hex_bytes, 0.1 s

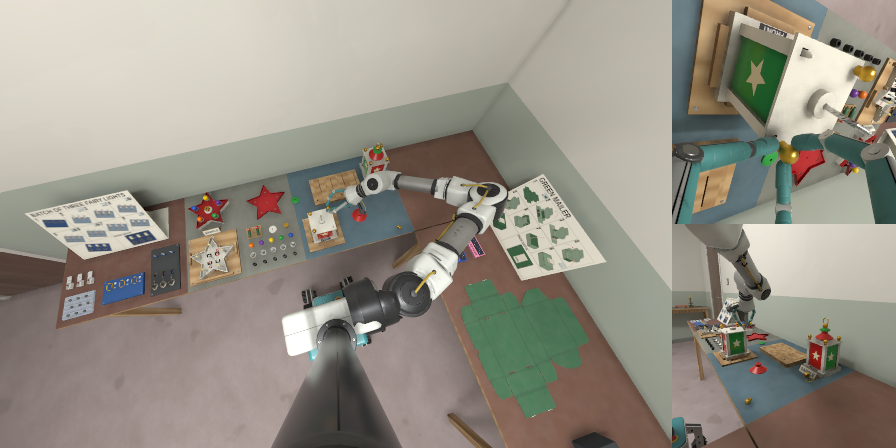R -36 963 452, -66 76 -1, -76 -66 -1, 15, tips 0 -12 199, 13 7 200, -13 7 199. Base. Camera 1142, 0 93 36, 100 0 0

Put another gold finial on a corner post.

7FE7EC81380C801801FF7800800800800800800800800800800800800
